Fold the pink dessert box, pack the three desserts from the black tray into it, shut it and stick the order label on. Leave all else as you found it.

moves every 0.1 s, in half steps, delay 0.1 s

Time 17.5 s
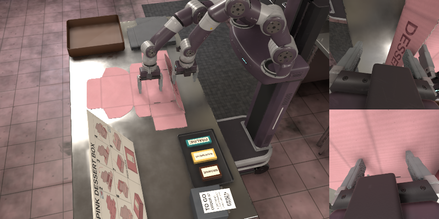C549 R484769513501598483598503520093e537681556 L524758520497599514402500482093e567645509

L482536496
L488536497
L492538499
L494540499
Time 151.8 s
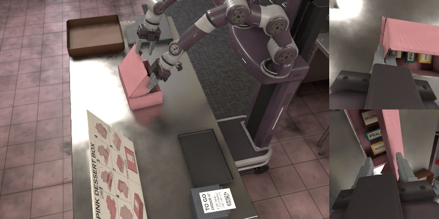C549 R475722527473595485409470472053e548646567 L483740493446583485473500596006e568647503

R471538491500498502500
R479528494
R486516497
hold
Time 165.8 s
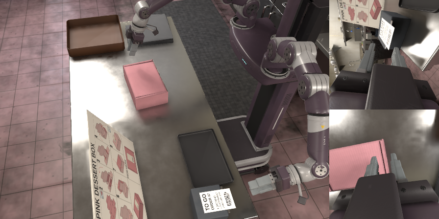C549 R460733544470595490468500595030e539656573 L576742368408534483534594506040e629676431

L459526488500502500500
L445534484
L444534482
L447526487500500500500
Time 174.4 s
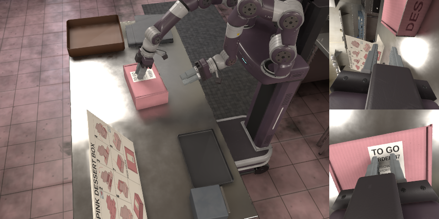C549 R471750521468594489468500595027e543662560 L523735495411535471533594512029e583645511

R535486512 L517492468
R533500511 L507496489
R521516508 L502498500
R510518503
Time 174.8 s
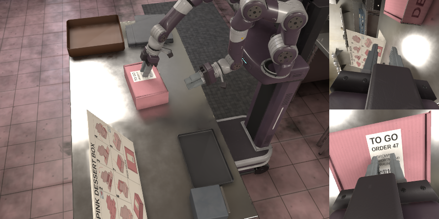C549 R477750523468594489468500595027e545657560 L526734490411534470532594511029e584645508

R512500503
R523484508
R529486511
R531500511
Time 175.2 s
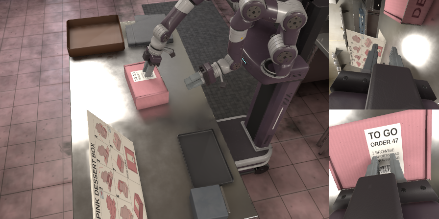C549 R481748524468594489468500595027e548653561 L525734490411534470532594511029e584645508

R521514506
R508518503
R502514502
R502510502
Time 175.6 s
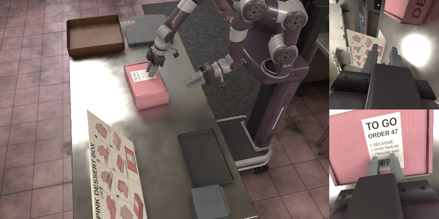C549 R484750525467594489468500595027e548653561 L526734490411534470532594511029e584645508

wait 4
L500500498
hold
hold
hold
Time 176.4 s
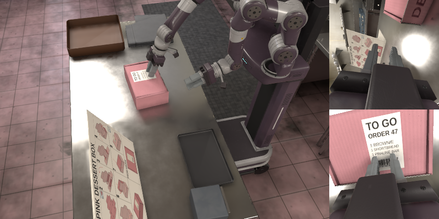C549 R484750525468594489468500595027e548653561 L525734490411534470532594511029e584645507

R504484502
R505458509500500500503
R507432529
R514428556500500498505
R518438582
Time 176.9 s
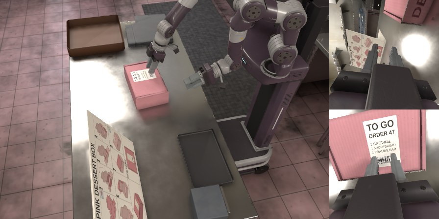C549 R484743527468594489468500595030e551647564 L525734490411534470532594511029e584645507

R518452602502500498506
R517460610502500496500
R515460610502500496505
R515462608502500496500
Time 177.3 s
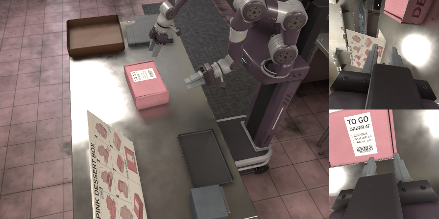C549 R487731550469594489467501595046e558634579 L525734490411534470532594511029e584645507

R516464602502500496504
R515468588
R511476567
R506486537
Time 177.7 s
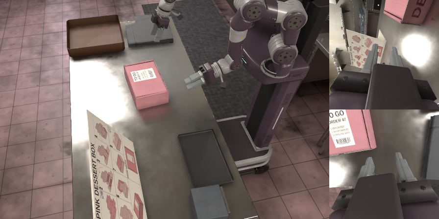C549 R490724569470595489467501594050e563628588 L525734490411534470532594511029e584645507

R503494512
hold
hold
hold
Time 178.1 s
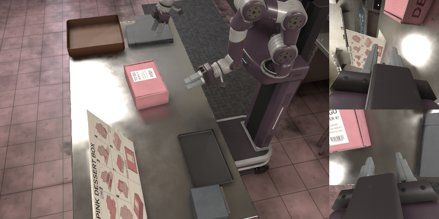C549 R490723572471595490467500595050e563628589 L525734490411534470532594511029e584645507

hold
hold
hold
hold
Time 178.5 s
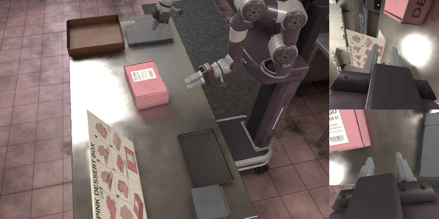C549 R490723572471595490467500595050e563628589 L525734490411534470532594511029e584645507

hold
hold
hold
hold
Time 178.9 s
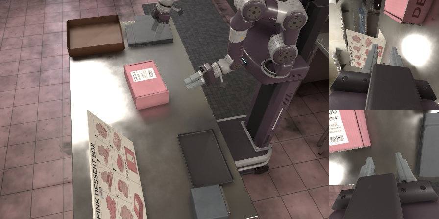C549 R490723572471595490467500595050e563628589 L525734490411534470532594511029e584645507

done
